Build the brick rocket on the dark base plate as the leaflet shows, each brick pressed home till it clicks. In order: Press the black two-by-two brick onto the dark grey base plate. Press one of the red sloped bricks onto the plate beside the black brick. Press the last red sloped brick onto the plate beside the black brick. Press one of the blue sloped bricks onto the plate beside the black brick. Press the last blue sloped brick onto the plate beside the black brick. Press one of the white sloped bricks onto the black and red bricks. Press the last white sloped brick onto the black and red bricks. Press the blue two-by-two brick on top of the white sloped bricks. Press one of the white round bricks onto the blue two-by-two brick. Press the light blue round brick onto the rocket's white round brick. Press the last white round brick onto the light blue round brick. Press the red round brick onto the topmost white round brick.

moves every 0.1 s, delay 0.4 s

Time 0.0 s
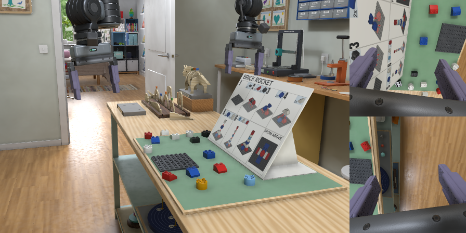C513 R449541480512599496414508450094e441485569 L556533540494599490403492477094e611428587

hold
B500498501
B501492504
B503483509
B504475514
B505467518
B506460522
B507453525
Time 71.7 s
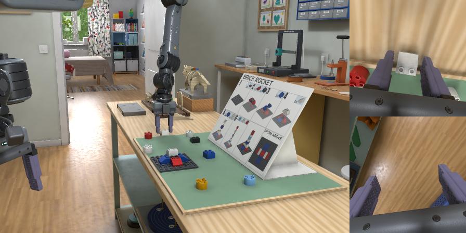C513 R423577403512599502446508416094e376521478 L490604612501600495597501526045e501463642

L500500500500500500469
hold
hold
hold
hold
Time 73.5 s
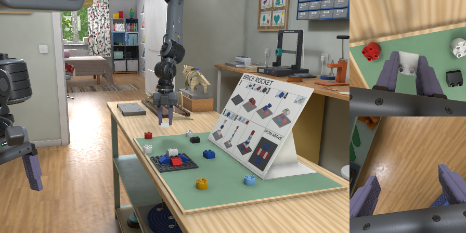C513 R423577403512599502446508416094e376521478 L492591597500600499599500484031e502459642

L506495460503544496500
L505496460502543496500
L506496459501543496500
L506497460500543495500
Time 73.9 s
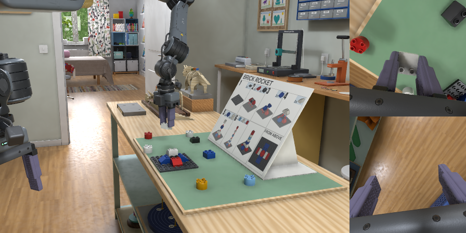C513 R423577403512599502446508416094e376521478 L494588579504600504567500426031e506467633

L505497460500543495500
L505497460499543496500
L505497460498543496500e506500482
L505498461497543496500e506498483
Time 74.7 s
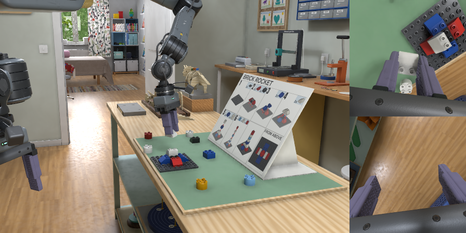C513 R423577403512599502446508416094e376521478 L499585544516598490444501417031e513476612

L503512469499514499500
L501516483499506500500
L499518497
L499514504
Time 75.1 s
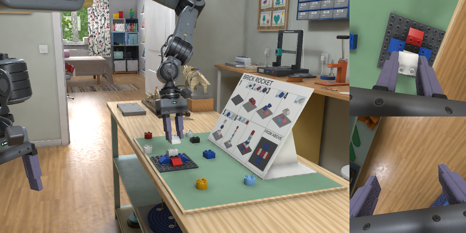C513 R423577403512599502446508416094e376521478 L501585526510597477407500463031e515476603

L499508502
hold
hold
hold
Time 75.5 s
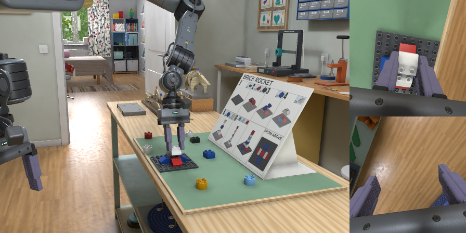C513 R423577403512599502446508416094e376521478 L501593520507597475404500471031e514480596

hold
hold
L500501502
L500502504501499500500
L499502503
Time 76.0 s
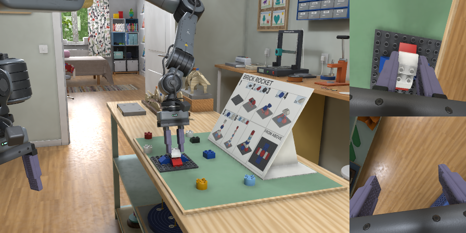C513 R423577403512599502446508416094e376521478 L501594520507597475404500471031e514481596

L499502500
L500503500
L500503501
L500505501
L500508502
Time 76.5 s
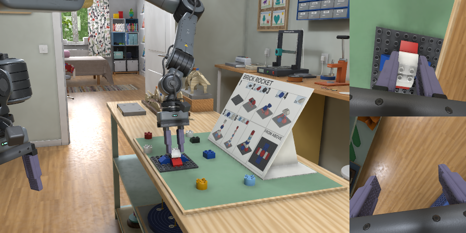C513 R423577403512599502446508416094e376521478 L501594521508597476405500470031e513481596

L499512503
L498515504501500500500
L498516504
L498515504
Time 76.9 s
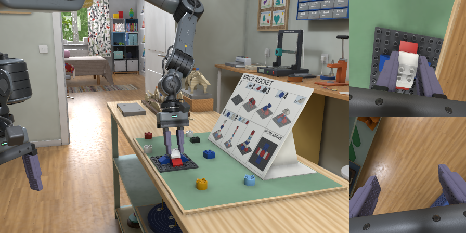C513 R423577403512599502446508416094e376521478 L501595521508597476405500470031e513481596

L499512503
L500508502500500500500
L500506501
L501505501
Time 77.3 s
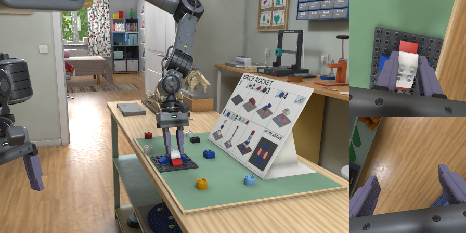C513 R424577403513599502446508416094e376521478 L500595521508597476405501470031e513482596

hold
hold
L501502501
L501499501
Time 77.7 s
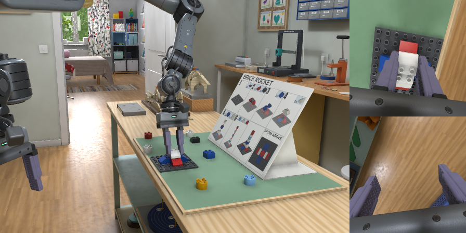C513 R424577403512599502446508416094e376521478 L500595521508597476405501470031e513482596

L501498501
L501496500
L500497499
L500498498
hold
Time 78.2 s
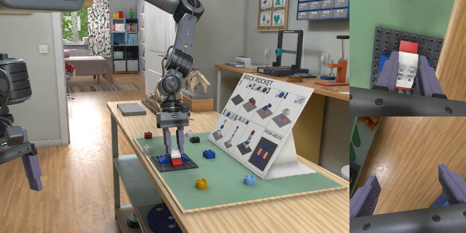C513 R423577403512599502446508416094e376521478 L501595521508597476405501470031e513482596

hold
hold
hold
hold
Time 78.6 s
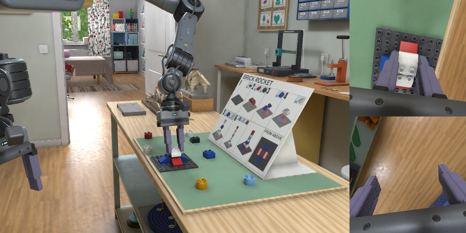C513 R423577403512599502446508416094e376521478 L501593521508597476405501470031e513481596

L500501501
L499503502
L499503502
L500502501
L501503500
L500504500
L499505500e500500496
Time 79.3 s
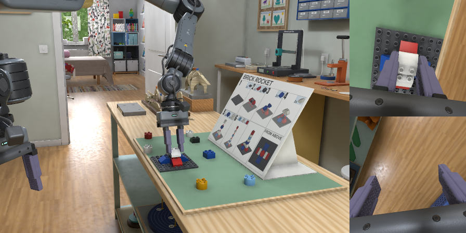C513 R423577403512599502446508416094e376521478 L500594521508597476405501470031e513481596

L499507501500500501500
L498510502
L497511503
L497511503501500500500
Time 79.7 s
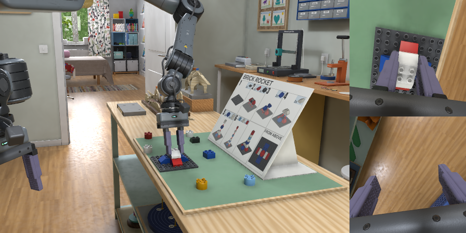C513 R423577403512599502446508416094e376521478 L501595521509597476405501470031e513482596

hold
L498508502
L499504501
L499502501500500500500
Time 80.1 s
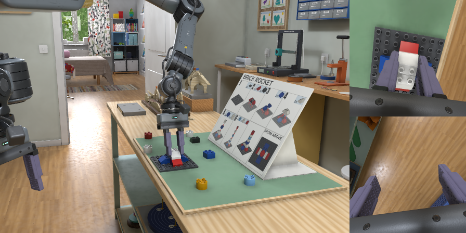C513 R424577403513599502446508416094e376521478 L501596521508597476405500470031e513481595

L499501500
hold
hold
hold
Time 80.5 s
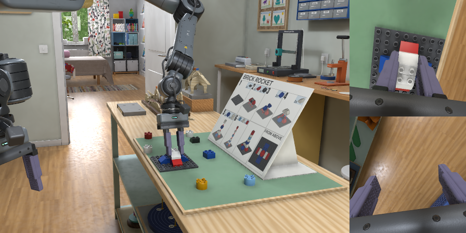C513 R423577403512599502446508416094e376521478 L501596521508597476405500470031e513482595

L499501500500500500514
hold
hold
hold
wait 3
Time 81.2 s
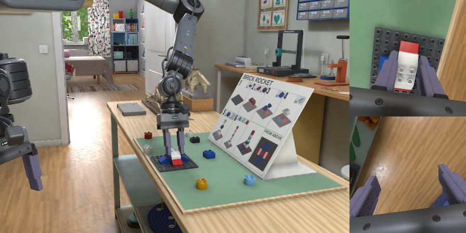C513 R423577403512599502446508416094e376521478 L501596521508597476405500470040e513482595

hold
L501496500
L502491501
L507482504498500499500
L513477509495499498500
L523482515487497496500
